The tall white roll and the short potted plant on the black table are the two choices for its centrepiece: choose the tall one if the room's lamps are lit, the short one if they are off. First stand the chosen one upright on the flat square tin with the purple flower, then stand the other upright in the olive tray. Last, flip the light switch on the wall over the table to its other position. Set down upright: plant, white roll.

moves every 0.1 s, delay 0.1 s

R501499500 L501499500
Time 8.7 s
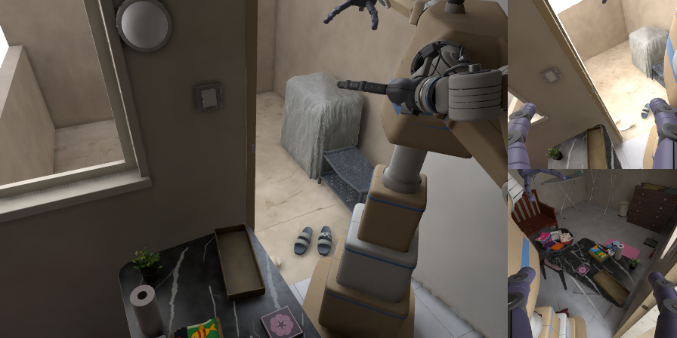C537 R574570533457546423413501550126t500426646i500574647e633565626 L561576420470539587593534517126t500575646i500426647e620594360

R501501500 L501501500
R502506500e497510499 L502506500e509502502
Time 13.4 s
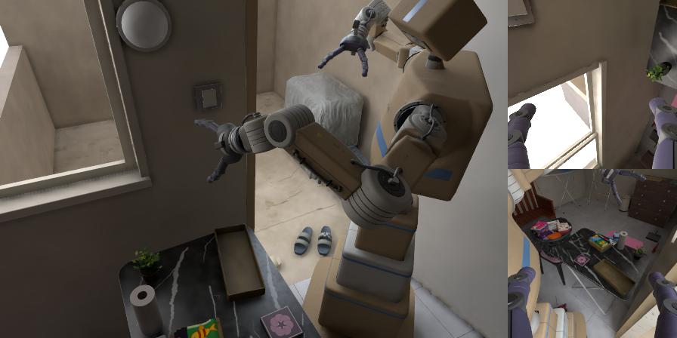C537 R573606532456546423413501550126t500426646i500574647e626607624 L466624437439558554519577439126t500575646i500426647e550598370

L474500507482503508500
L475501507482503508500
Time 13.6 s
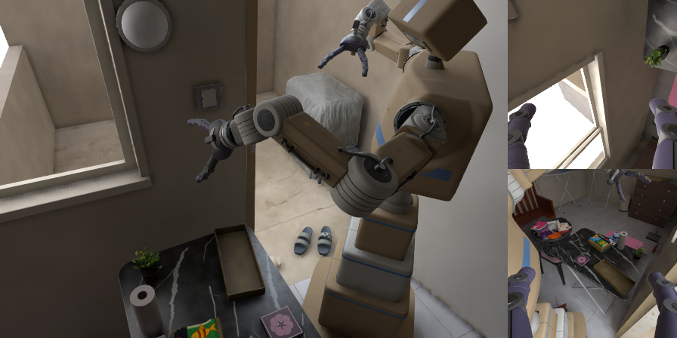C537 R574606532456546423413501550126t500426646i500574647e626607624 L460624438437561548513569429126t500575646i500426647e545596375

L476501506482503507500
L477501506482503507500
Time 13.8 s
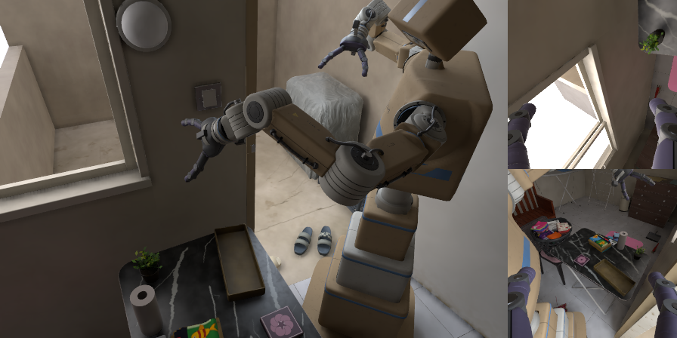C537 R574606532456546423413501550126t500426646i500574647e626607624 L455625439435564541508560420126t500575646i500426647e541593380

L477501506482504507500
L477502506481504507500
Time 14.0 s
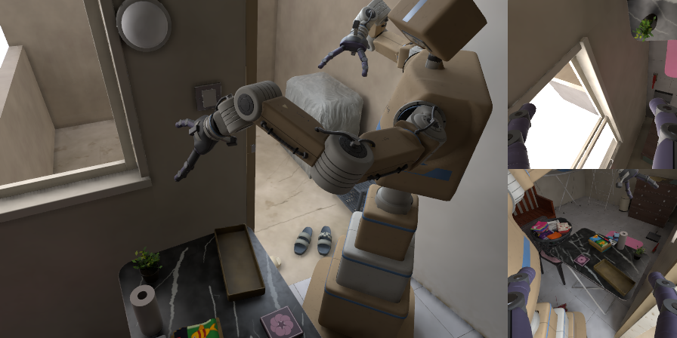C537 R574606532457546423413501550126t500426646i500574647e626607624 L449626440433565535503549413126t500575646i500426647e538591386

L478503506482504506500
L479503506482504506500
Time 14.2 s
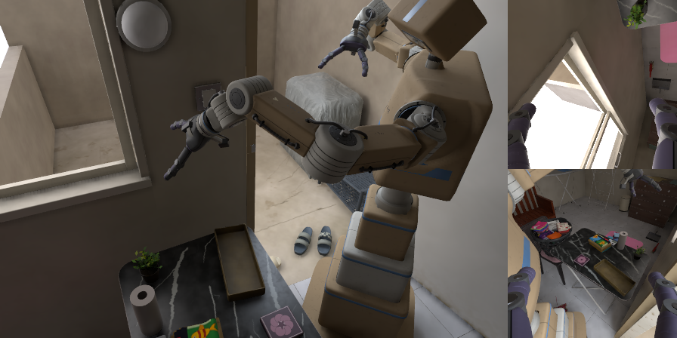C537 R574606533456546423413501550126t500426646i500574647e626607624 L444627441431567528498537407126t500575646i500426647e535589391

L479504506482505506500
L481506505482506506500
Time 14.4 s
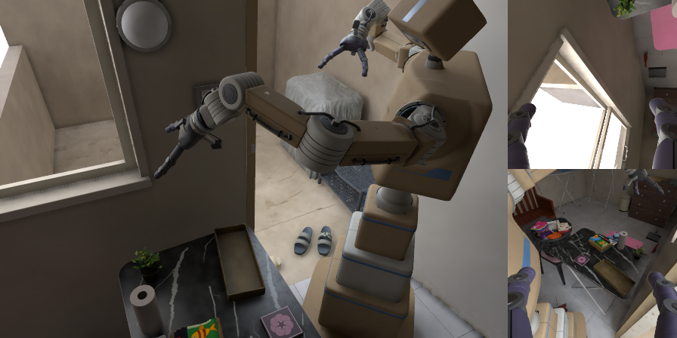C537 R574606533456546423413501550126t500426646i500574647e626607624 L439628442429567522493525403126t500575646i500426647e532588397

L484508504483505506500
L488508503486504505500
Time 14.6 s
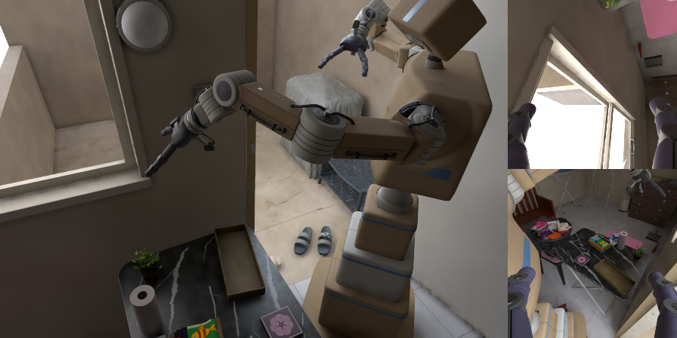C537 R574606533456546423413501550126t500426646i500574647e626607624 L435629443428567517488512401126t500575646i500426647e530588402

L494506502490503503500
L498502501
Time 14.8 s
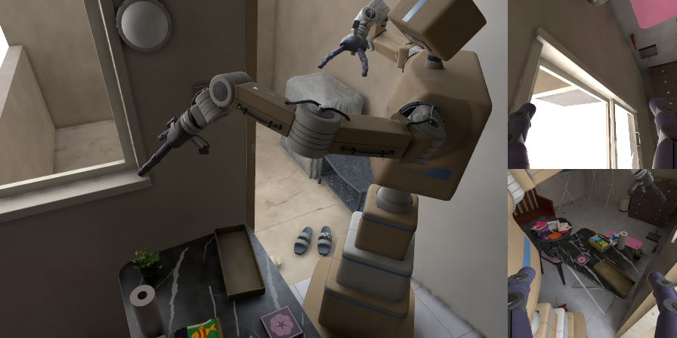C537 R574606533457546423413501550126t500426646i500574647e626607624 L432631444426566513485502401126t500575646i500426647e529588405

hold
hold
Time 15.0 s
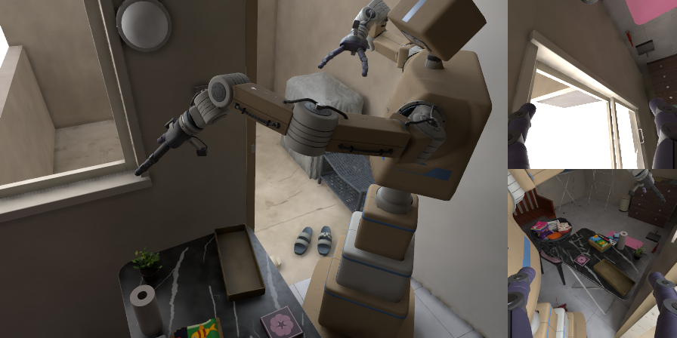C537 R574606533457546423413501550126t500426646i500574647e626607624 L432632444426566512484500401126t500575646i500426647e529588405

hold
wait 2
L504498499
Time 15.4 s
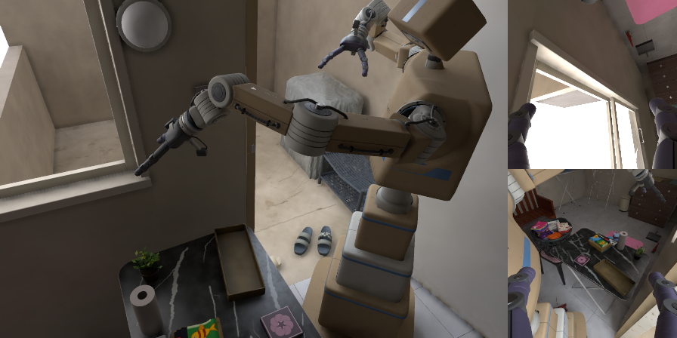C537 R574606533457546423413501550126t500426646i500574647e626607624 L432632444426566512484500401126t500575646i500426647e529588405

L504497499
hold
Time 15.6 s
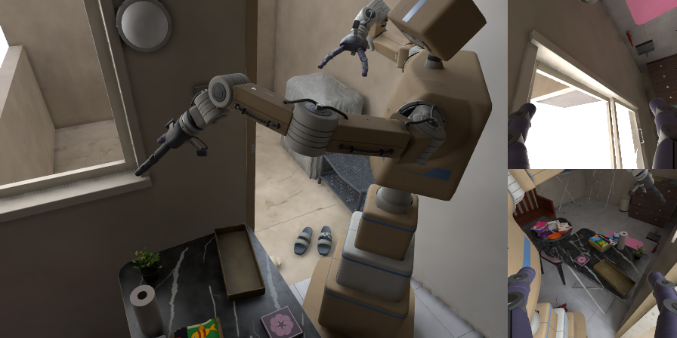C537 R574606533457546423413501550126t500426646i500574647e626607624 L432632444426566512484500401126t500575646i500426647e530588404

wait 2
L502499500
R502502500 L502501500
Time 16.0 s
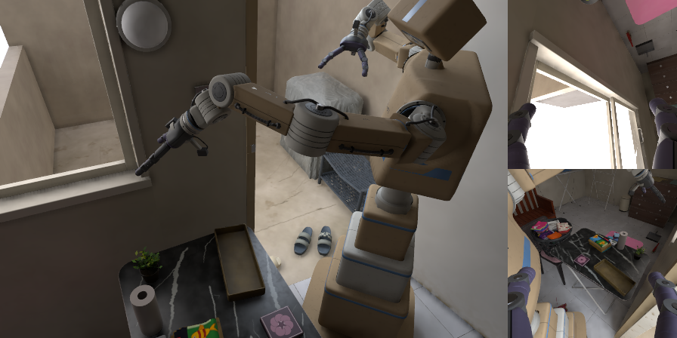C537 R574606533457546423413501550126t500426646i500574647e626607624 L432632444426566512484500401126t500575646i500426647e530588405

R502505500e498509499 L502505500e499507503
R502509500e497513499 L502509500e498514504
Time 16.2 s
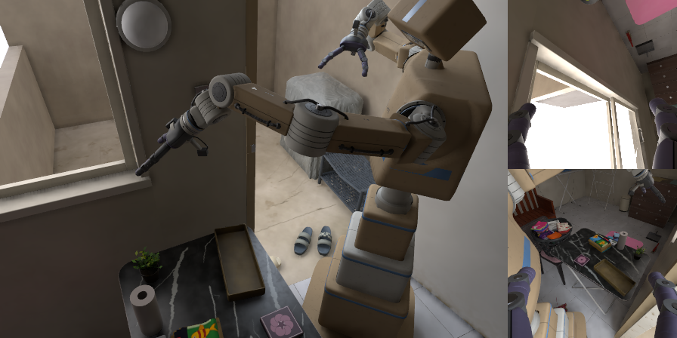C537 R574607533457546423413501550126t500426646i500574647e626608624 L432632444426566512484500401126t500575646i500426647e529589404

R501512500e496516499 L502512500e498519503
R501514500e497517499 L501514500e497521503
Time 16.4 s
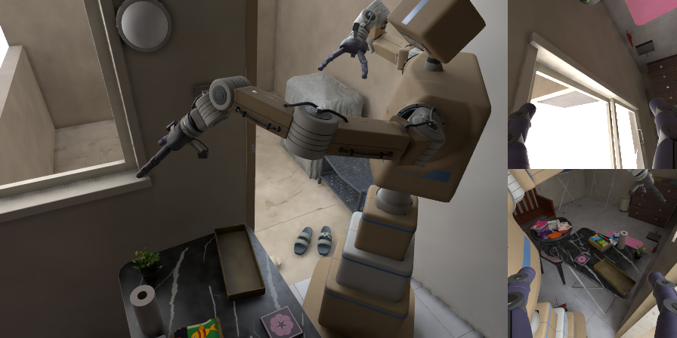C537 R574610533457546423413501550126t500426646i500574647e626611624 L432635444426566512484500401126t500575646i500426647e529593404

R501518500e498520500 L501518500e497524503
R502521499e499523500 L502521499e498526502
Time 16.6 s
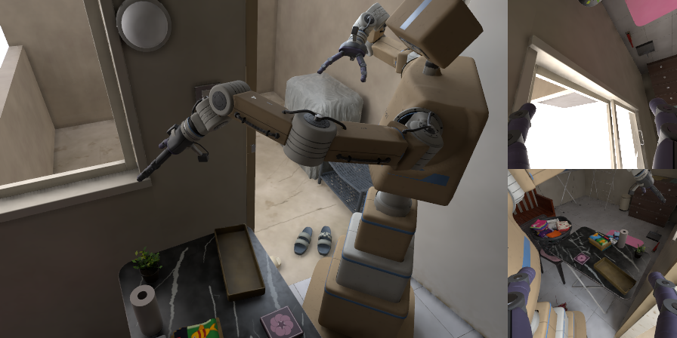C537 R574613533457546423413501550126t500426646i500574647e626615624 L432638444426566512484500401126t500575646i500426647e529598404

R502524500e499526500 L502524499e498528502
R502526500e499528500 L502526500e497530501
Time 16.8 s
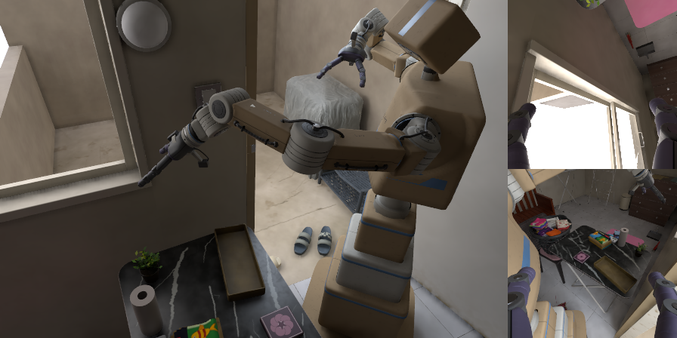C537 R574617533457546423413501550126t500426646i500574647e626617624 L432642444426566511485500401126t500575646i500426647e529600404

R501524500e499525500 L502523500e497527502
R501521500e498523500 L502521500e498525502
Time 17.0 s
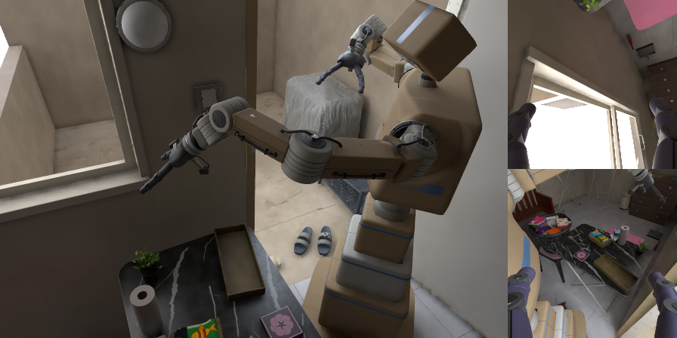C537 R574624533456546423413501550126t500426646i500574647e626626624 L432649444426566511485500401126t500575646i500426647e528609404

R502521500e498524500 L502521500e498525503
R502522500e497525500 L502521500e497526503
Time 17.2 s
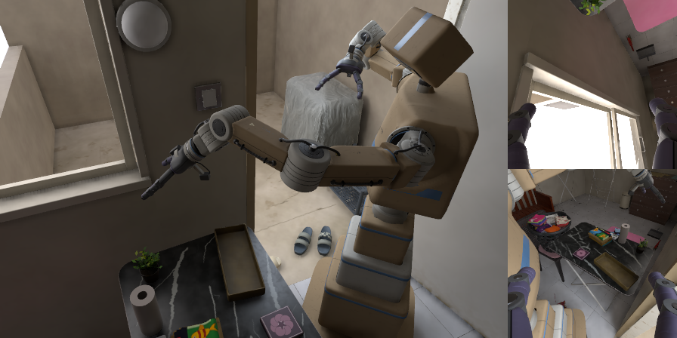C537 R573628533457546423413501550126t500426646i500574647e625630624 L432654444426566512485500401126t500575646i500426647e528614403

R502523499e497525500 L501522500e497527503
R501522500e498524500 L501522500e497526503
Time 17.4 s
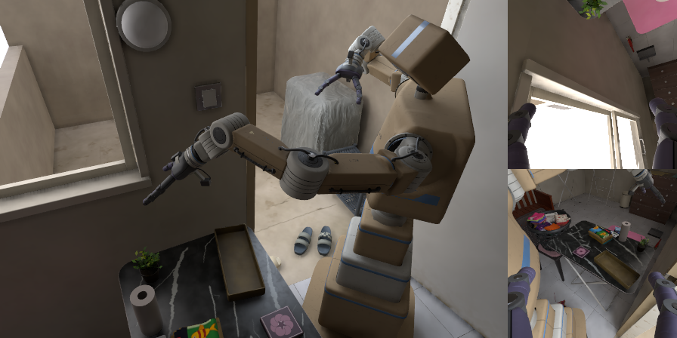C537 R574633533457546423413501550126t500426646i500574647e625635624 L432659444426566512484500401126t500575646i500426647e528620403

R501523500e498525500 L502523500e497527502
R501521500e497524500 L502521500e498525502
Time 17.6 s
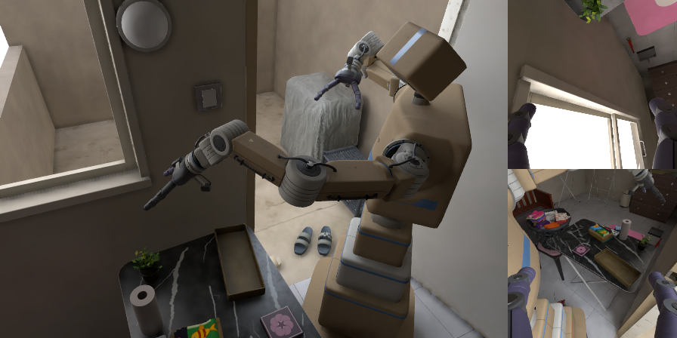C537 R573638533457546423413501550126t500426646i500574647e625640625 L432664444426566511485500401126t500575646i500426647e528625403

R502521500e497524500 L502521500e497525503
R502521500e497524500 L501521500e497525503
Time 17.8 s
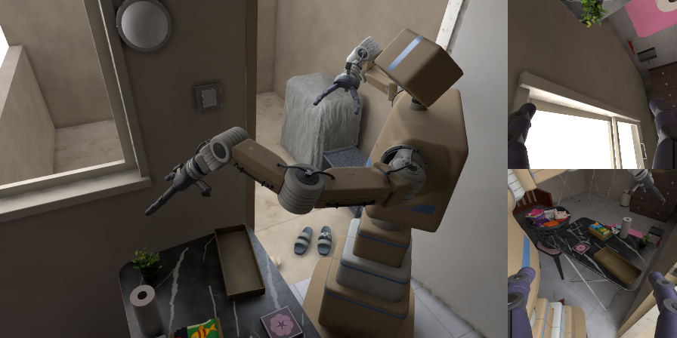C537 R573643533456546423413501550126t500426646i500574647e624645625 L432669444426566512484500401126t500575646i500426647e527630403

R501521500e497523500 L501521500e497525503
R501521500e497523500 L502521500e497525502
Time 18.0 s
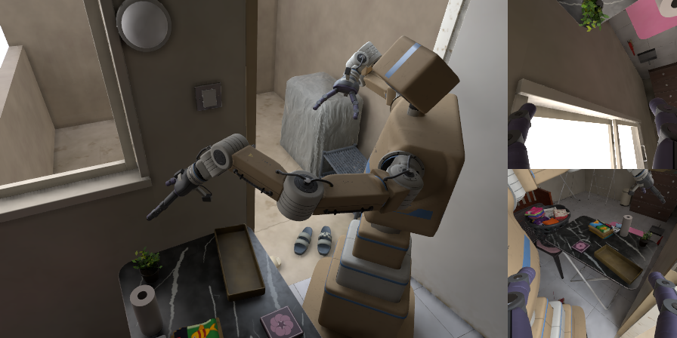C537 R573647533456546423413501550126t500426646i500574647e624650625 L432673444426566512485500401126t500575646i500426647e527635403

R502521500e497523500 L502521500e497525502
R502519499e497522500 L502518500500500500500e497523502
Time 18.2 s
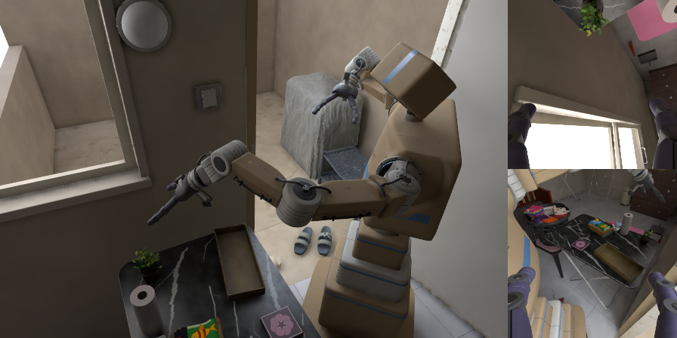C537 R573652533457546423413501550126t500426646i500574647e624654625 L432678444426566512484500401126t500575646i500426647e527641403

R502519499e497521500 L502518500e497522503
R501519500e497522501 L501519500e497523502
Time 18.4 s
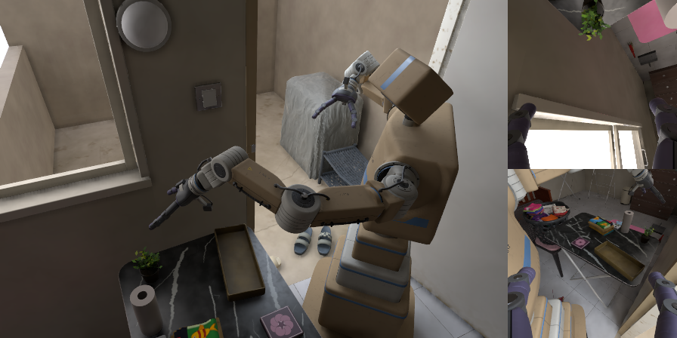C537 R574656533457546423413501550126t500426646i500574647e623658625 L432682444426566511485500401126t500575646i500426647e526645403

R501522500e498525501 L501522500e497526502
R501523500e497526501 L501523500e497527502
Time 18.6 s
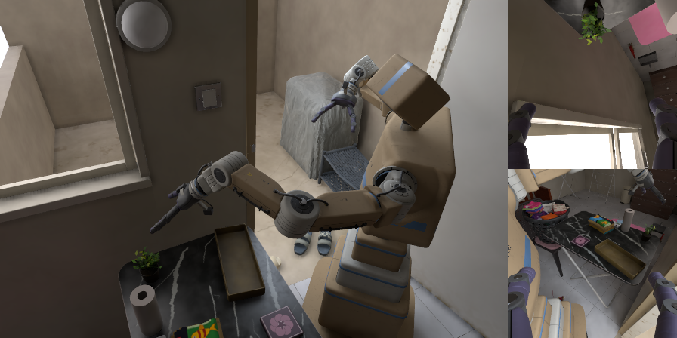C537 R574661533457546423413501550126t500426646i500574647e623663625 L432687444426566511485500401126t500575646i500426647e526650402

R501524500e497526501 L502523500e497527502
R501523500e497526501 L502523500e497527501
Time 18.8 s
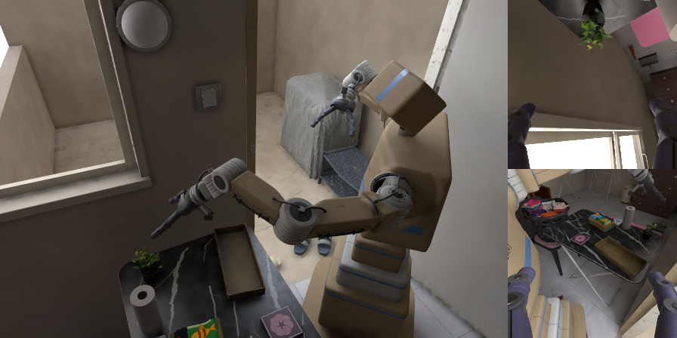C537 R573665533456546423413501550126t500426646i500574647e623666625 L432691444426566512484500401126t500575646i500426647e526653402

R501523500e497525501 L502523500e497528502
R502523500e498524501 L501522500e496527502
